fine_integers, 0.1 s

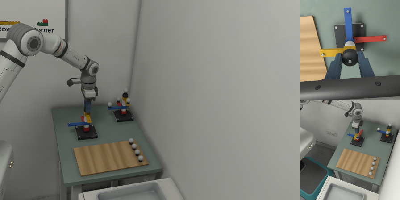R 476 398 155, 0 0 -100, -20 98 0, 31. Camera 438 -899 968, 23 84 -49, 97 -18 14
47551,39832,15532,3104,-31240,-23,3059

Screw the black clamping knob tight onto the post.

47474,39878,15607,-4947,-30969,94,40
